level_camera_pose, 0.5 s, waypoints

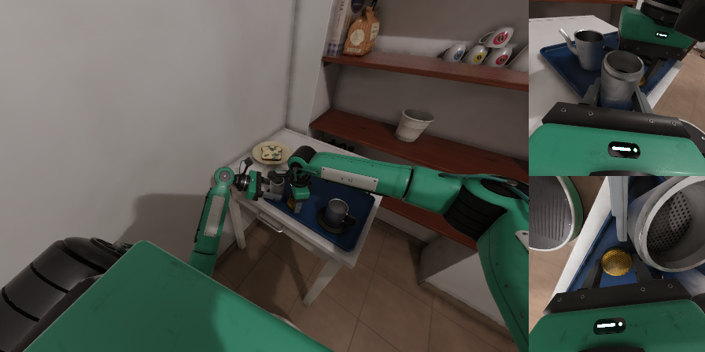R 114 539 411, 0 100 0, -11 0 99, 54. L 51 515 454, 94 33 1, 1 0 -100, 54. Base. Camera 556, 0 69 72, 100 0 0
R529635353500600500489500599054 L513629364594533501501500400054 B500500500

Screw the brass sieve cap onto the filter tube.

R535600336500600500443500582044 L513629363594533501501500400044
